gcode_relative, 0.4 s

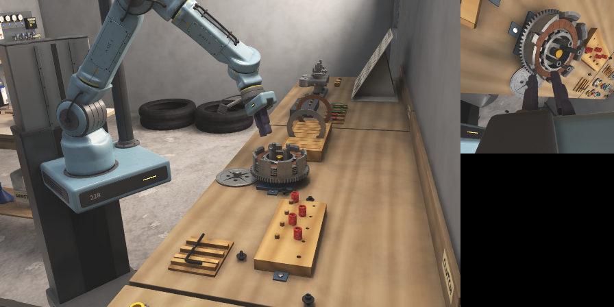R 520 311 112, 48 -11 -87, 85 -20 49, 20. Base. Camera 1305 -438 460, -73 59 -35, 64 77 -5

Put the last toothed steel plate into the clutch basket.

G91 G1 X-9.4 Y27.4 Z20.6 A6.1 B2.4 C-6.9 S20.0
